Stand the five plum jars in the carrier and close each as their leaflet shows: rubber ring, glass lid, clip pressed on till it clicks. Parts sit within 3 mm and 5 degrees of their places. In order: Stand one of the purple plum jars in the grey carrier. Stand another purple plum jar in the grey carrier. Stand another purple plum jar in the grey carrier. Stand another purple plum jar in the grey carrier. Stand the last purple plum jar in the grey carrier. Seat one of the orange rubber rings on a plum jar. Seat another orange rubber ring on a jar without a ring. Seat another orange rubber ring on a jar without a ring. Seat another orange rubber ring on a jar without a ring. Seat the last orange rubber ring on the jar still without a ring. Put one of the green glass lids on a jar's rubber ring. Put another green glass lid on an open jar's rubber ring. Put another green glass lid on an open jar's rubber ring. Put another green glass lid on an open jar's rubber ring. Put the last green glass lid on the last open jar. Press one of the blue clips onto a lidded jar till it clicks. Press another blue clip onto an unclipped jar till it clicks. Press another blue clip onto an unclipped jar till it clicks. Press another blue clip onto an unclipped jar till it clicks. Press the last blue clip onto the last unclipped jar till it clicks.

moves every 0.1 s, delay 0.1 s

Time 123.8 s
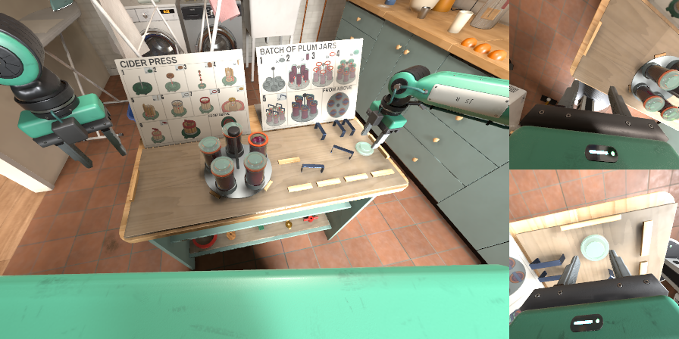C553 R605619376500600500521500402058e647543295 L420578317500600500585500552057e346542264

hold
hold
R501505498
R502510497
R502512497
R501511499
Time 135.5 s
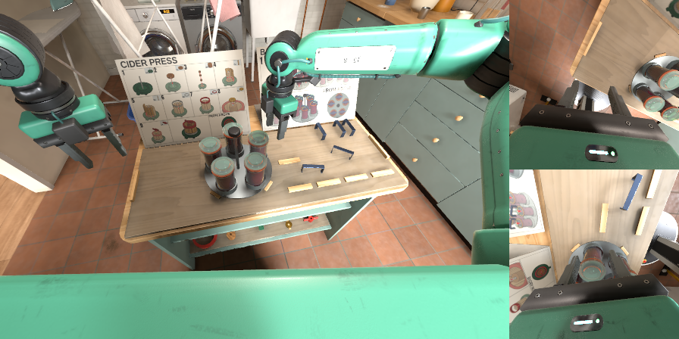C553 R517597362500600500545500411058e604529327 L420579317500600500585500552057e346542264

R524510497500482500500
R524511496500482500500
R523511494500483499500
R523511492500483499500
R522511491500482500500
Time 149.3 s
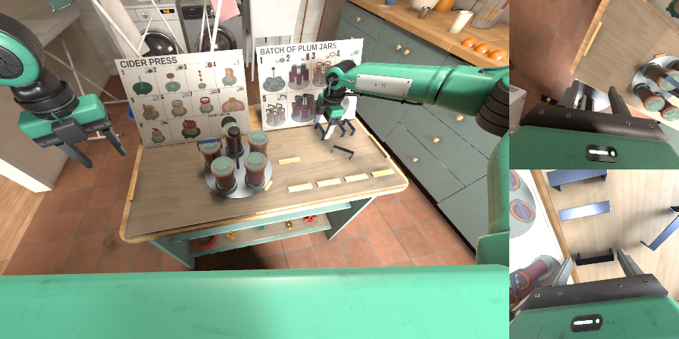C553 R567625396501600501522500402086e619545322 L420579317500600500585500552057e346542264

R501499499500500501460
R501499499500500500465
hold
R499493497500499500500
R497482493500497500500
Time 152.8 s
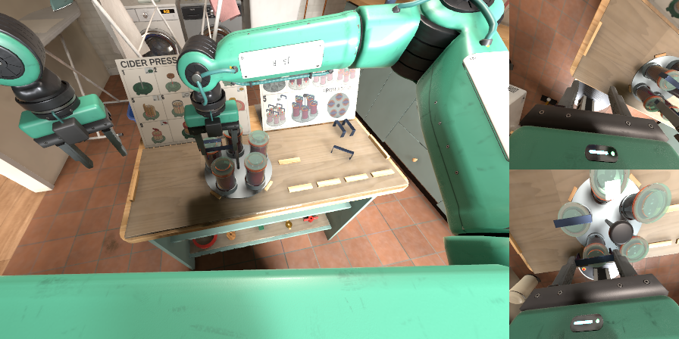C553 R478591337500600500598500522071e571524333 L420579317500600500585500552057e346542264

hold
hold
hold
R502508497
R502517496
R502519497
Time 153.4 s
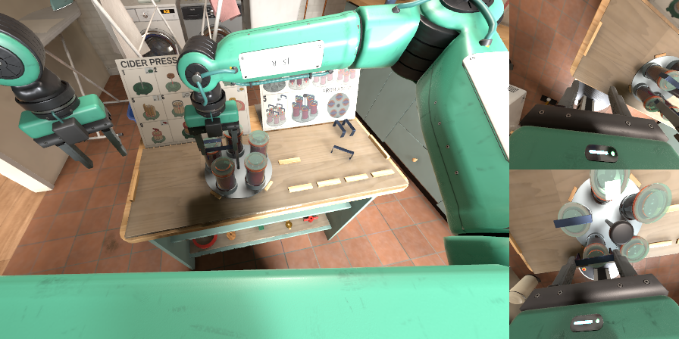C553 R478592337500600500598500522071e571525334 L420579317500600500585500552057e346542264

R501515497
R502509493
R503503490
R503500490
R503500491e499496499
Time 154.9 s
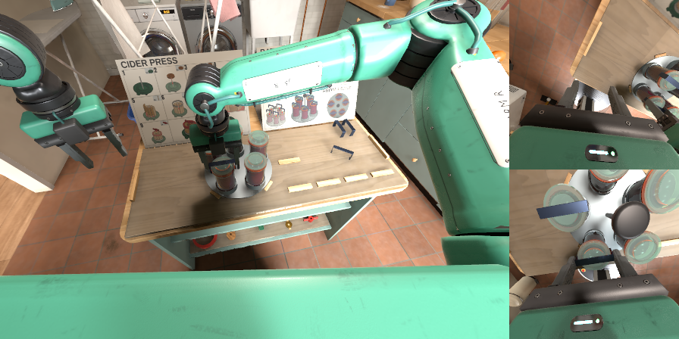C553 R479600332500600501598500521071e571528335 L420579317500600500585500552057e346542265

R501492497
R501492497
hold
hold
hold
R501502499
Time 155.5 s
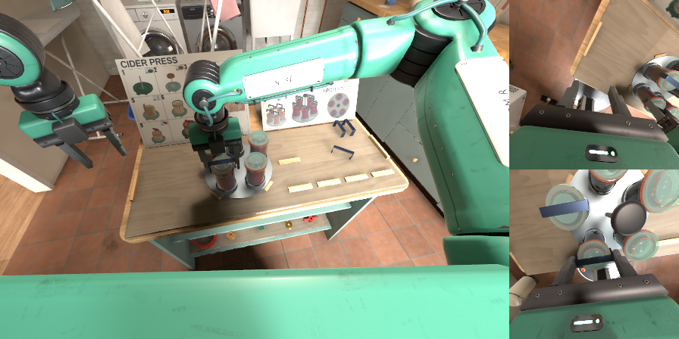C553 R479599332500600502598500522071e571527334 L420579317500600500585500552057e346542264

R501506499
R501505499
R501501498500501500510
hold
R501501499500500500500
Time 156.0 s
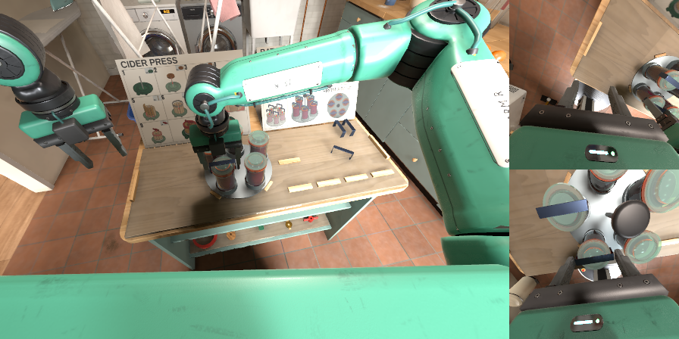C553 R479601332500600501598500521081e571528335 L420579317500600500585500552057e346542264

hold
R501497499
R501485500500501500500
R503471502500502500500
R507460509500505500500e508480493
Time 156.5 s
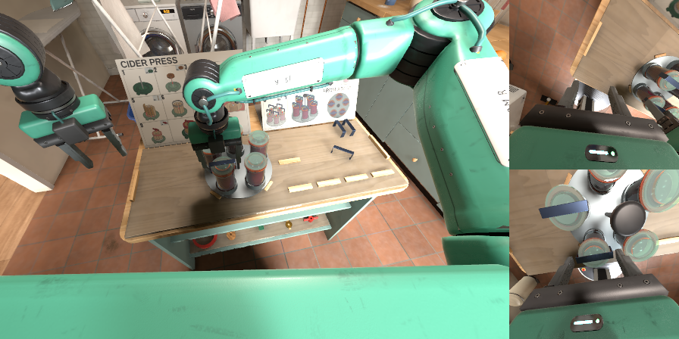C553 R479597332500600501598500520081e571527334 L420579317500600500585500552057e346542264

R512456517500507500500
R521463528500508500500
R528476537500508500505
R534488541500508500500
R537495540500508500500
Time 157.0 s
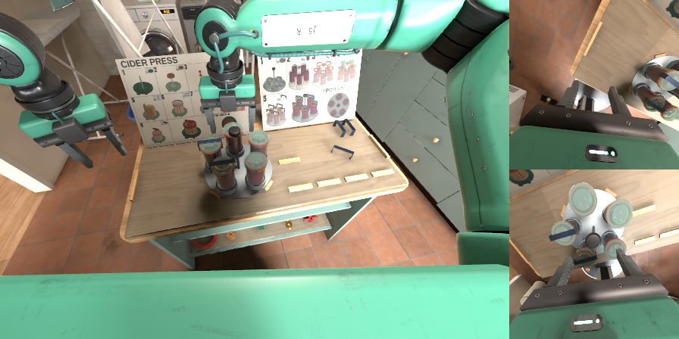C553 R489579346500600501600500507086e580519331 L420579317500600500585500552057e346542264

R539503538500508500500e526506496
R540510535501508500500
R543516531501508500500
R544519526501508500500
R546521523500508500500
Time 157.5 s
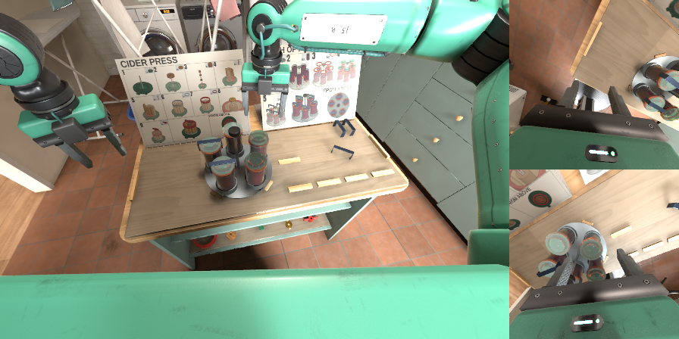C553 R508583364500600501600500494086e595523329 L420579317500600500585500552057e346542264

R547521519500508500500
R549521514500508500500e531511489
R550521510501508500500
R551521506501508500500
R551521502500508500500
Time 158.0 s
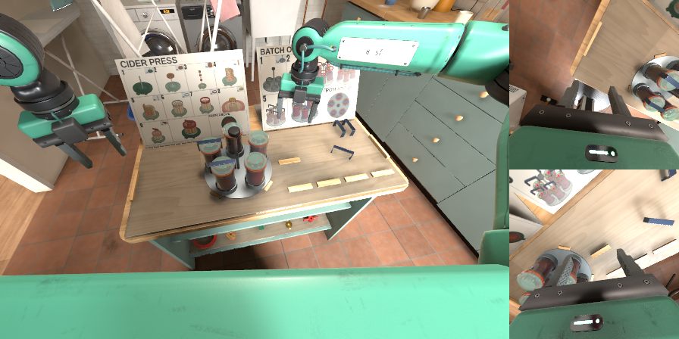C553 R536596375500600501597500477086e612530324 L420579317500600500585500552057e346542264

R551521498500508500500
R551521495500508500500e532511479
R551521491500508500500e531510477
R550521488500508500500e530509475
R549522485500509500500e530513473
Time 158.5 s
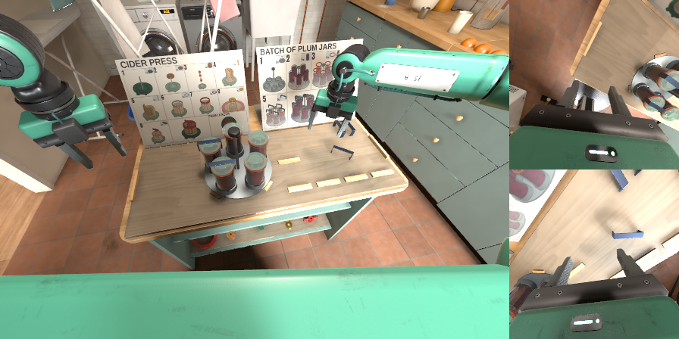C553 R563608373500600501593500463086e630537313 L420579317500600500585500552057e346542264

R546521485500508500500e527514474
R535518487500506500500e519510480
R521514491500504499500
R509508496
R503503498
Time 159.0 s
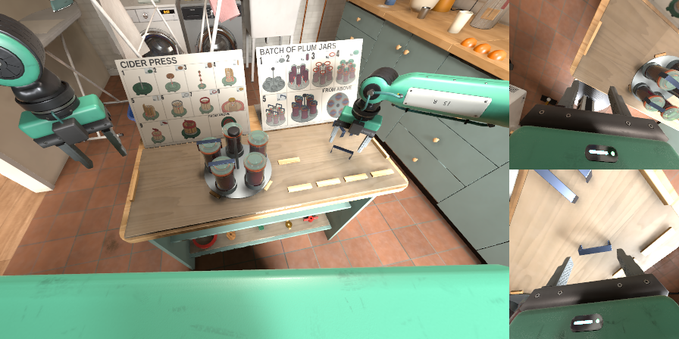C553 R581618368500600501588500453086e643542300 L420579317500600500585500552057e345542264

R501500499
hold
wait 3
R500504501
R501510503
R501512502
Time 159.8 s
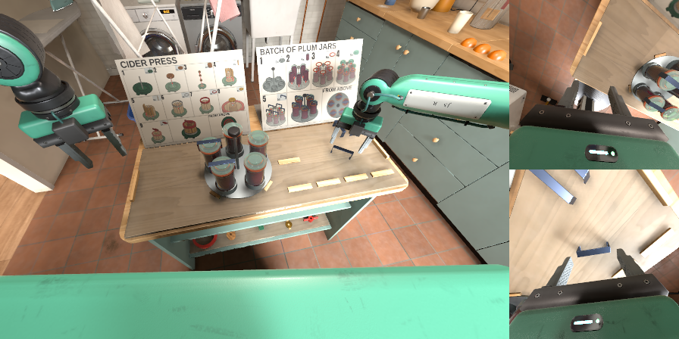C553 R581619368501600501588500453086e643543300 L420579317500600500585500552057e346542264

R500511500
R500508499
R500506499501501501500
R500503499
R500502499500500500500
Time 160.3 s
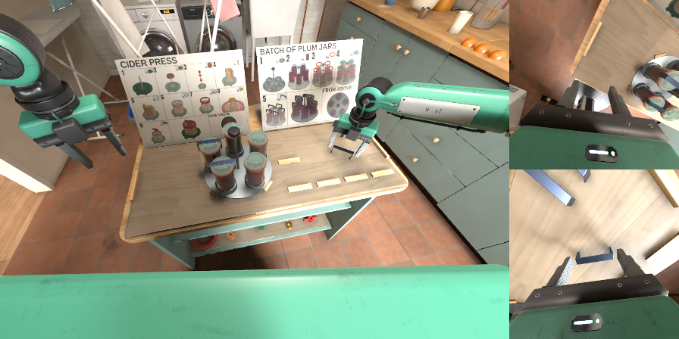C553 R581624369500600501588500452086e642545301 L420579317500600500585500552057e346542264

hold
R500500499500500500460
R501499499500500500460
R501499499500500500472
R500499499
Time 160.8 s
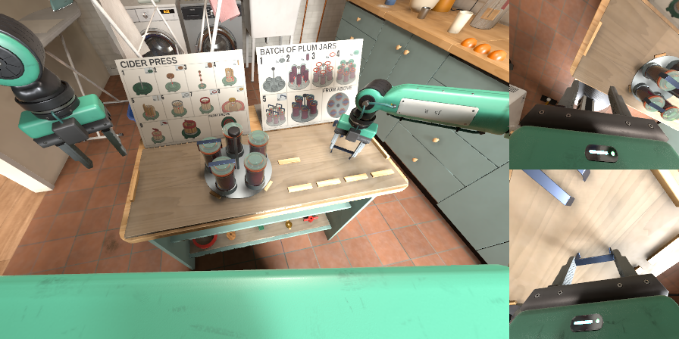C553 R582625369500600501588500452071e642546301 L420579317500600500585500552057e346542264

R497492499500499500500
R492480499500498500500
R480471498500495500500
R465469497500492500500
R454471498500490500500e478485522
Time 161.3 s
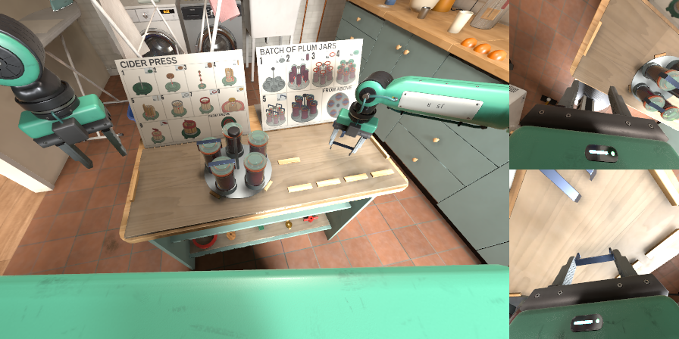C553 R577618368500600501590500456071e641543302 L420579317500600500585501552057e346542264

R450474499500489500500e473483525
R449476498500489500500
R448476497500489500500
R449476497500489500500
R449476498500489500500
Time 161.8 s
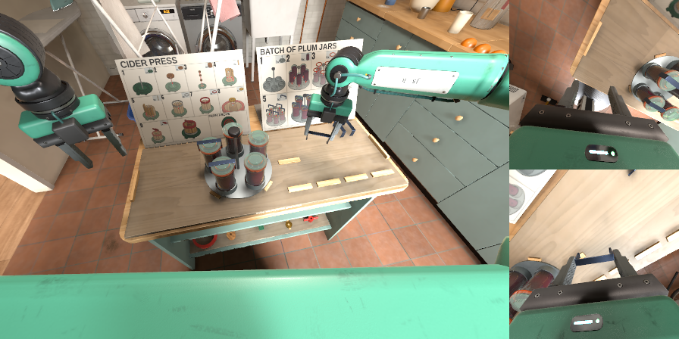C553 R551604367500600501597500474071e627536314 L420579317500600500585501552057e346542264

R449477498500489500500e462486522
R449477497500489500500e461485520
R449478498501489500500e459488519
R448481498501489501500e457492518
R447486498500490501500e455495517
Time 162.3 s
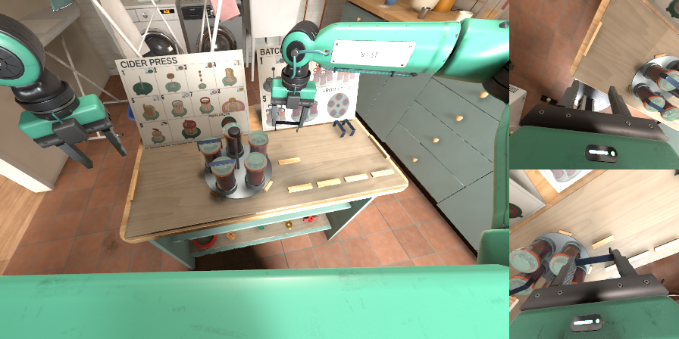C553 R523592366501600501600499494071e607528325 L420579317500600500585500552057e346542264

R445491498500489500500e453498516
R445496498500489500500e450500515
R445499497501489500500e449501512
R452500497501491501500
R466501498500493501500
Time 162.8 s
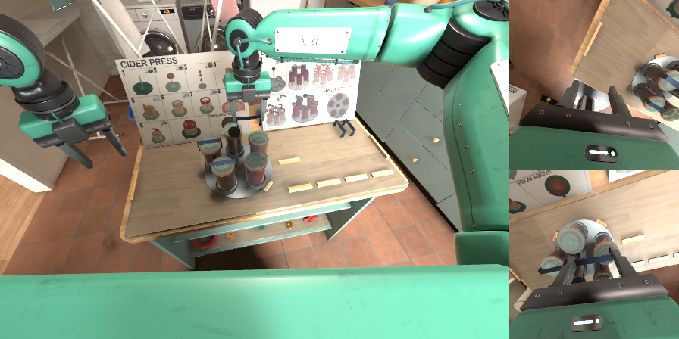C553 R494589365501600501599499515071e581527333 L420579317500600500585500552057e346542264

R482502499500496501500
R494505499
R500505499
R501503499
hold
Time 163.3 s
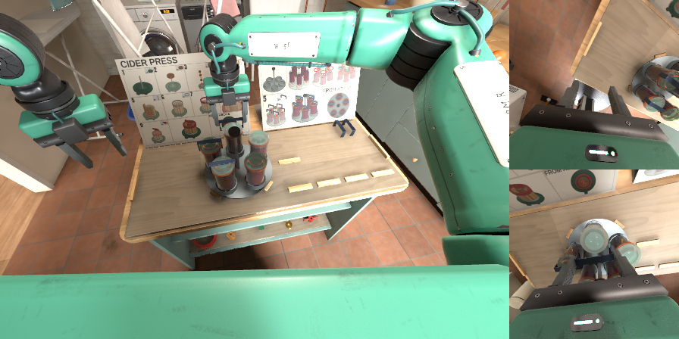C553 R484591365500600501598500521071e572529335 L420579317500600500585500552057e346542264

hold
hold
hold
hold
R503508500
R504517501
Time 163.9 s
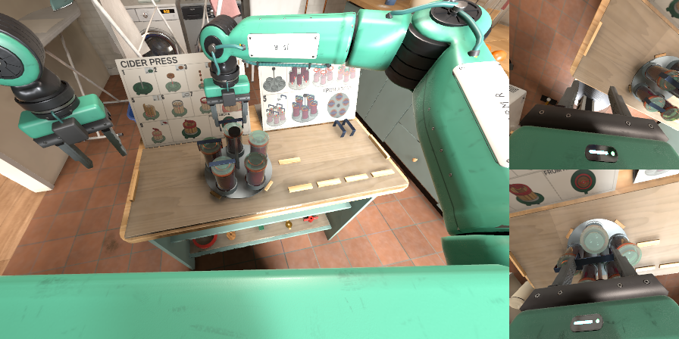C553 R484591365500600501598500521071e572529335 L420579317500600500585500552057e346542264

R503519501
R501514501
R499508504
R499503507
R499501508
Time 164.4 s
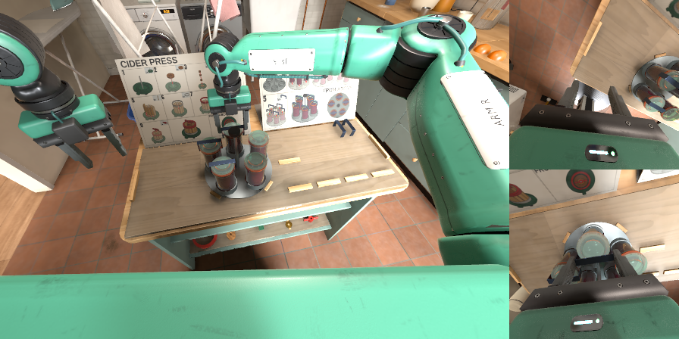C553 R484599367500600501598500521071e572533336 L420579317500600500585500552057e346542264

R500500508
R500501505
R500503501
R501506499
R501510499
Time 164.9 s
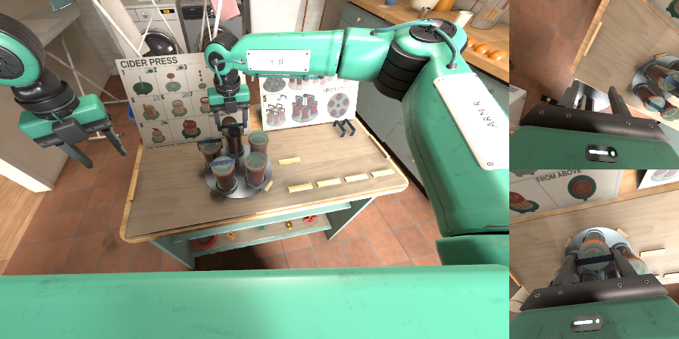C553 R483600370500600501598500521071e570535336 L420579317500600500585500552057e346542264

R501512499
hold
R501509499
R501506499
R501499499
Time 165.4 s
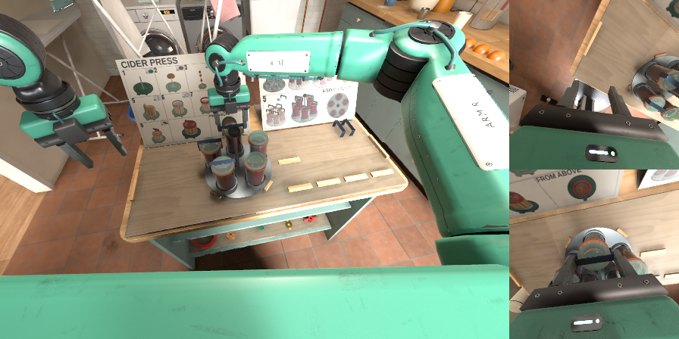C553 R483600370500600501598500521071e570535337 L420579317500600500585500552057e346542265

R501493499
R501492499
R501492498
R501494498
hold
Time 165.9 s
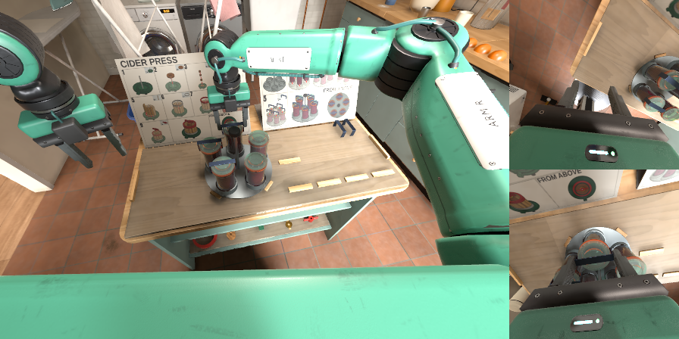C553 R483599369500600501598500521071e570534336 L420579317500600500585500552057e346542264

hold
hold
R501502499
R501506499
R501505499
R501501499500499500510
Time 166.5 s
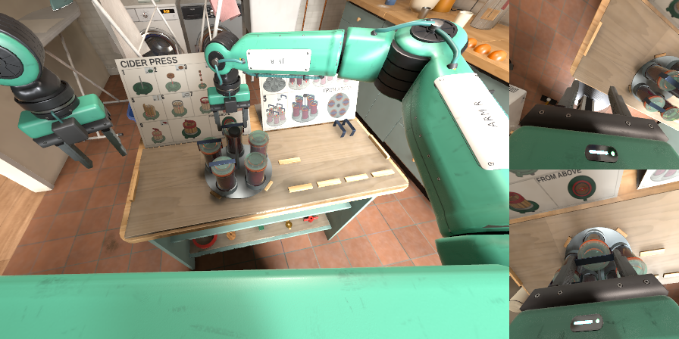C553 R483600369500600501598500521071e570535336 L420579317500600500585500552057e346542264

hold
hold
hold
R501497498500501500500
R501485498500503500500e498490498
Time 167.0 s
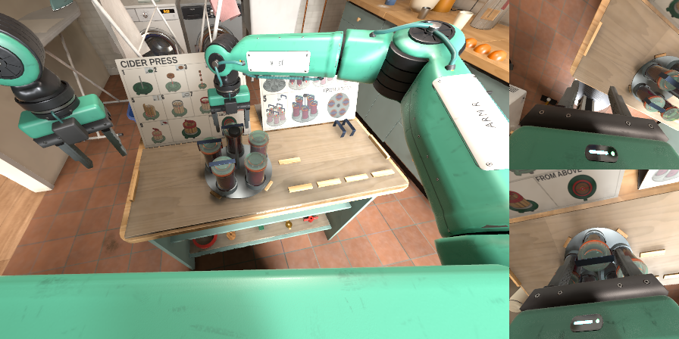C553 R483601370500600501598500522081e570535336 L420579317500600500585500552057e346542264

R504473500500505500500
R515470508501511500500
R529476515500517500500
R540488521500519500500
R545500523500519500505
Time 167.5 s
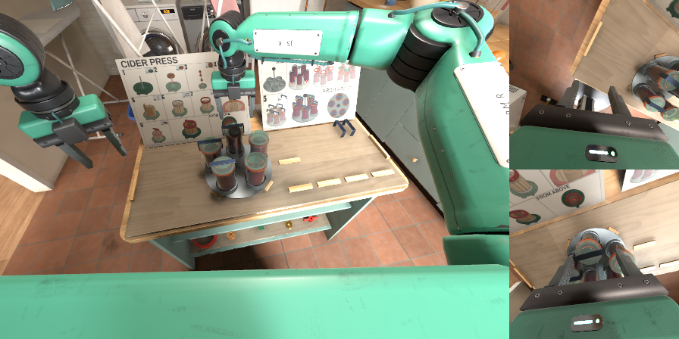C553 R489590373500600501600500506081e575529335 L420579317500600500585500552057e346542264

R547508523500519500500
R547511522500519500500
R547513520500519500500e526506495
R548513518500519500500
R549512516501519500500
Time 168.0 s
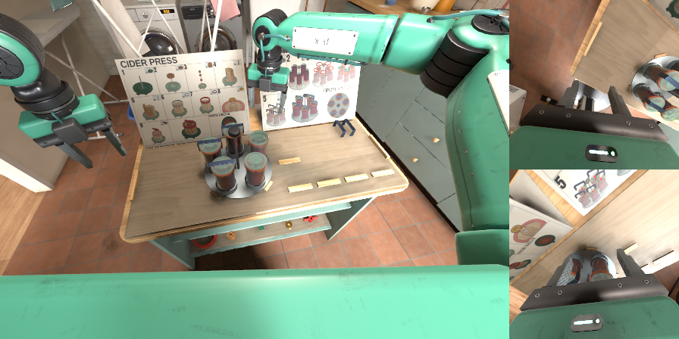C553 R513594386500600500596500471086e590531332 L420579317500600500585500552057e346542264

R549512515501519500500
R549512514500519500500
R549513513500519500500
R550513512500519500500
R551513510500520500500e522505490
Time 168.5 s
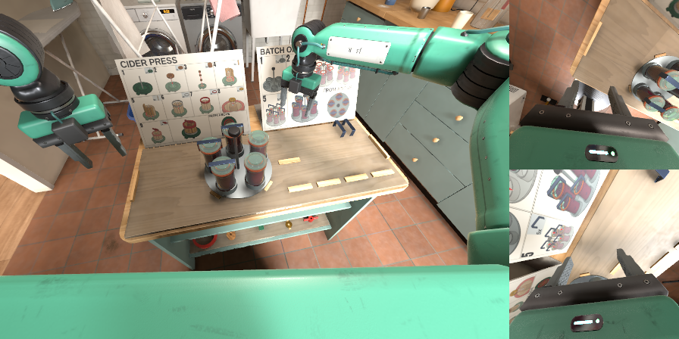C553 R539601394500600501579500439086e605535328 L420579317500600500585500552057e346542264

R551512509500520500500
R550511508501519500500
R551513506500519500500
R551513505500519500500
R550514503500519500500
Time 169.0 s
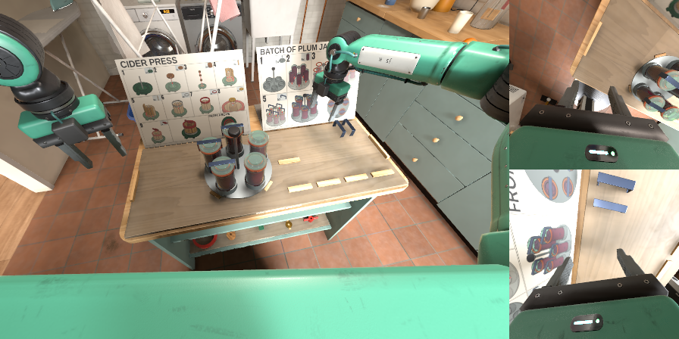C553 R566608400500600500552500415086e617539322 L420579317500600500585500552057e346542264

R547515502501518500500
R533517501501514500500
R517516500500510500500
R506511499
hold
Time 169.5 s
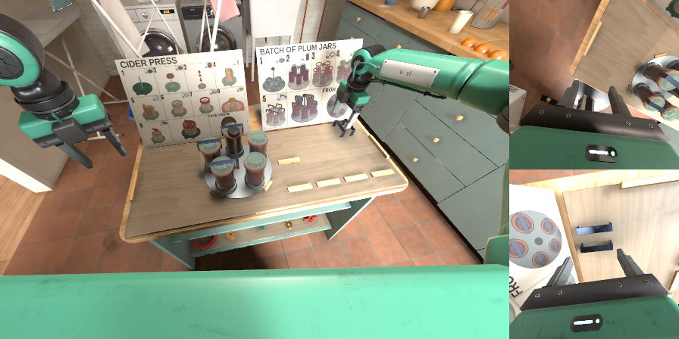C553 R586617402500600501526501403086e624544318 L420579317500600500585500552057e345542264

hold
hold
R500499499500501500500
R500500499
R502505497500502500500
